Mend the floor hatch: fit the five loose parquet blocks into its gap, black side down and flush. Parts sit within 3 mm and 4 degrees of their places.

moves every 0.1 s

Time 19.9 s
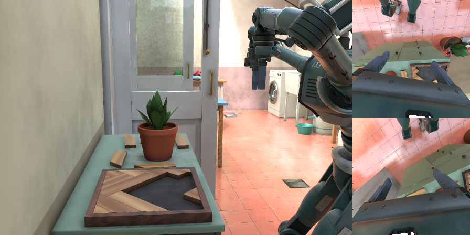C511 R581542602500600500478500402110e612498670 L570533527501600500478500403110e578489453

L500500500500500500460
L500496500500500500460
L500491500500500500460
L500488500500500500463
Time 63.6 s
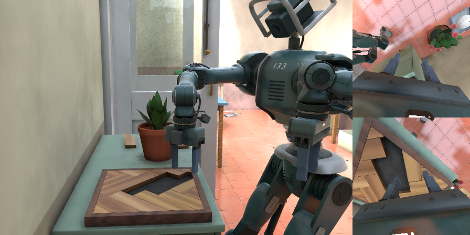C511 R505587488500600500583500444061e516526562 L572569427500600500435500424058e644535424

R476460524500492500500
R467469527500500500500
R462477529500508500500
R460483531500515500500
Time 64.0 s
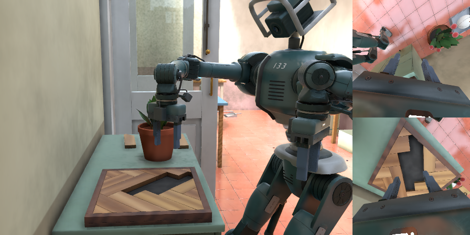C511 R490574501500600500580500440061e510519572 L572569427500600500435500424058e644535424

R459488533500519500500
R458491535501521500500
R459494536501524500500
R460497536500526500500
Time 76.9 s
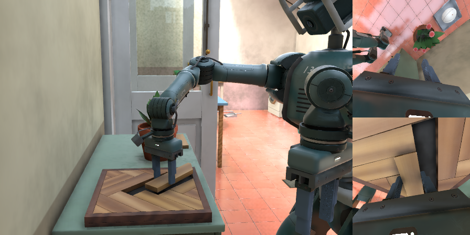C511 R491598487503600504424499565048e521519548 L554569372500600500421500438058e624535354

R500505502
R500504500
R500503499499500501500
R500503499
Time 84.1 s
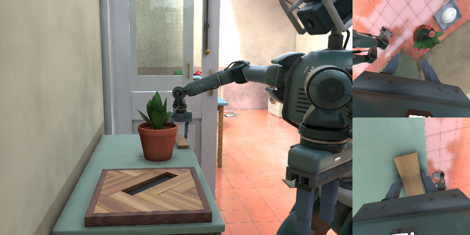C511 R504607641500600500599500511049e571526616 L554569372500600500421500438058e624535354

R500500500500500500460
R500500500500500500490
R500500500500500500490
R500500500500500500490
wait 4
R500489500
R501477499
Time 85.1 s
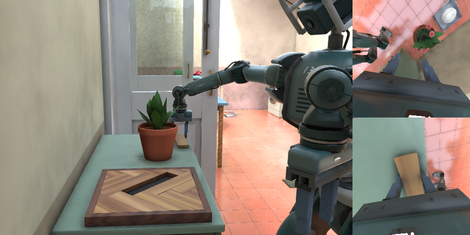C511 R505606641500600500599500511048e571525617 L554569372500600500421500438058e624535354

R505465493500499500500
R512460486500498499500
R521470474499497499500
R528484463499495500500
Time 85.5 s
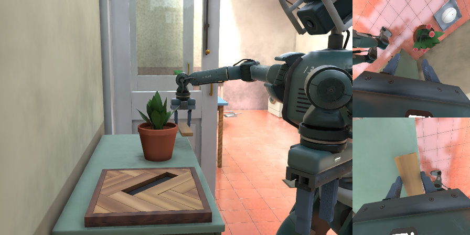C511 R508591636500600500599500513048e582525620 L554569372500600500421500438058e624535354

R530490458500494500500
R529492456499493499500
R527493454499491499500
R524493452499490499500
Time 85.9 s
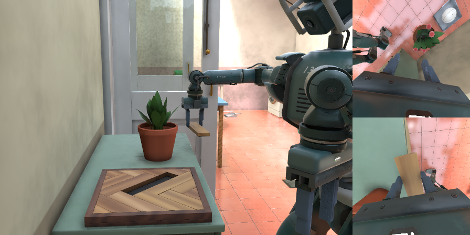C511 R522587615500600500597500525048e597530621 L554569372500600500421500438058e624535354

R520493451499488499500
R517494450499486499500
R513495448499485499500e496501500
R509495447499483499500
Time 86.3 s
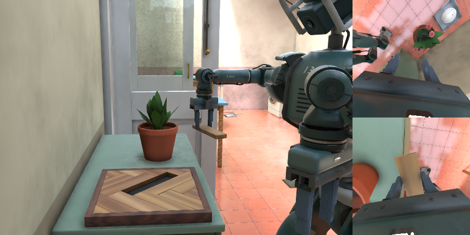C511 R529584593500600500590500544048e599531621 L554569372500600500421500438058e624535354

R504495446499481499500
R500496446498480499500
R495497446498479499500
R492497447499477499500
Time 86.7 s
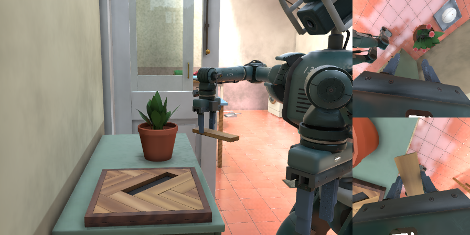C511 R530582572501600499576500565048e584525620 L554569372500600500421500438058e624535354

R488498448499476499500e447477484
R484498448499476499500e445475478
R481499450499476499500
R478500452499475500500
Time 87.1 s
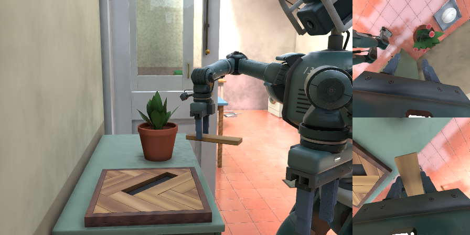C511 R523581547503600499543499590048e560515611 L554569372500600500421500438058e624535354

R475501453499475500500
R474502453499475499500
R472503455500474499500
R470504457500474500500
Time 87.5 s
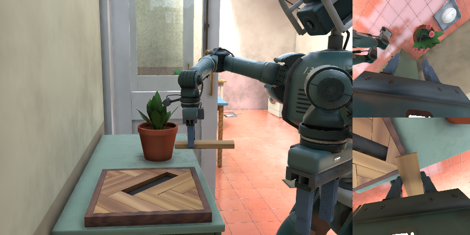C511 R511582526505600500505499600048e540512593 L554569372500600500421500438058e624535354

R468505458499475500500
R467506459499475500500e473504456
R466507461499475500500e476505453
R464509462500475500500e480509453
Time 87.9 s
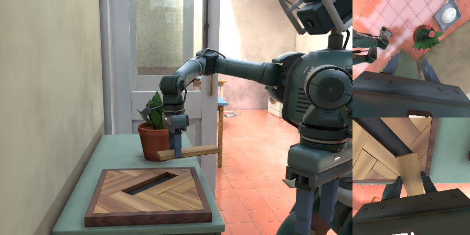C511 R497585508505600502466500594048e527514573 L554569372500600500421500438058e624535354

R463511463500476500500e483513451
R463512464500477500500e487516450
R463515466500478500500e491517447
R464517469500479500500
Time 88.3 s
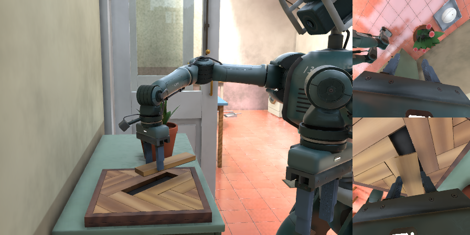C511 R481591491505600504435501576048e521521549 L554569372500600500421500438058e624535354

R474518479500485500500
R484517489500492501500
R492510497500496501500
hold
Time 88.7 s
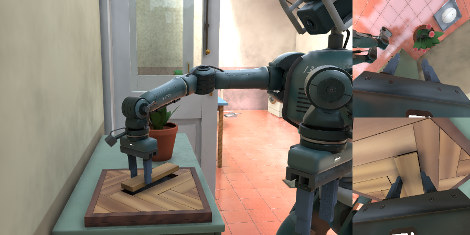C511 R474597485504600505424500565048e521527536 L554569372500600500421500438058e624534354

hold
hold
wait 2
R499499501
hold
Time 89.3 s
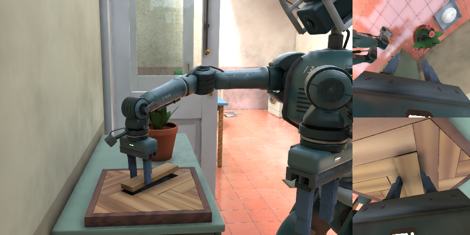C511 R473597485504600505424500565048e521527536 L554569372500600500421500438058e624534354

hold
hold
R500501500
R500503501501500500500
R500505502
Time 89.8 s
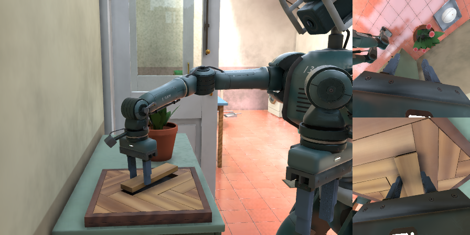C511 R473598485504600505424500565048e521527536 L554569372500600500421500438058e624534354

R500505501
R500505501500501501500
R500505500
R500503500499500501500
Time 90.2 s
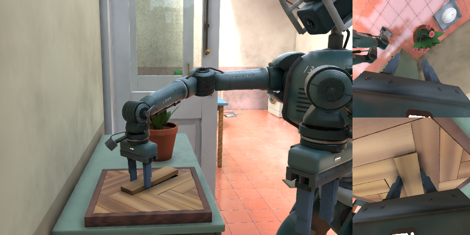C511 R473600485503600505424499565048e521528536 L554569372500600500421500438058e624534354

R499502500
R499501500499500501500
R499501500499500501500
R500501500499500501500
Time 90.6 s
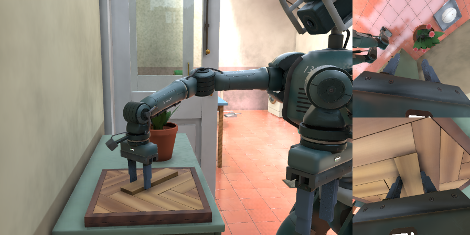C511 R473601485502600503424500565048e521529538 L554569372500600500421500438058e624534354

R500501500499500501500
R500502501499500501500
R500502501499500501500
hold
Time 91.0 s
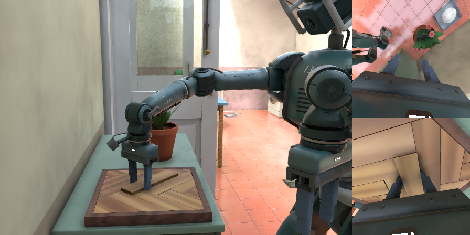C511 R473602485500600501424499565048e521529540 L554569372500600500421500438058e624534354

hold
R500501500500500500510
hold
R500500500
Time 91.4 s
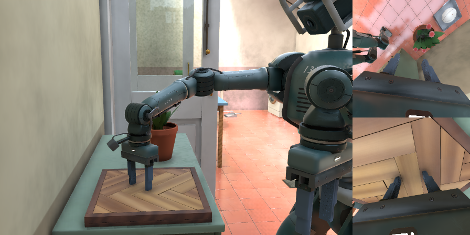C511 R473602486500600501424499565058e521529540 L554569372500600500421500438058e624534354

hold
R500499500
R500492500
R500481500
R500467500
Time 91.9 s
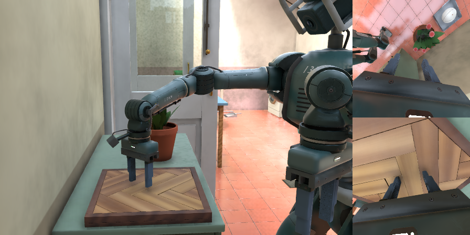C511 R473598486500600501424499565058e521527541 L554569372500600500421500438058e624534354

R500457500500500500540
R501452500500500500540
R501451500499500500538
R500459500
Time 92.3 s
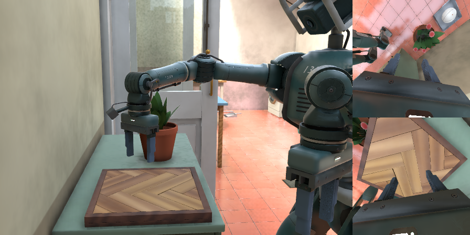C511 R473580485500600500424499565075e521516543 L554569372500600500421500438058e624534354

R501471500
R500485500
R500495500
hold
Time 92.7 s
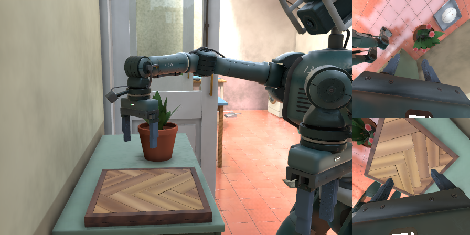C511 R473569485500600500424500565100e522512543 L554569372500600500421500438058e624534354

hold
hold
hold
hold
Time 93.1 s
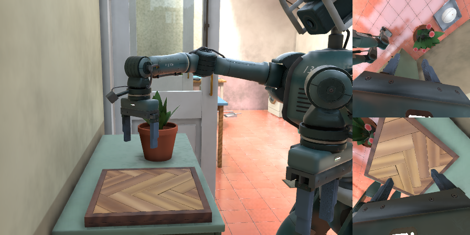C511 R473569485500600500424500565100e522512543 L554569372500600500421500438058e624534354

hold
hold
hold
hold
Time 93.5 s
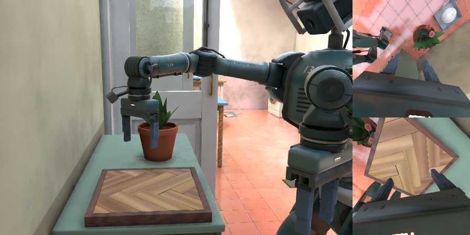C511 R473570485500600500424500565100e522512543 L554569372500600500421500438058e624534354

done
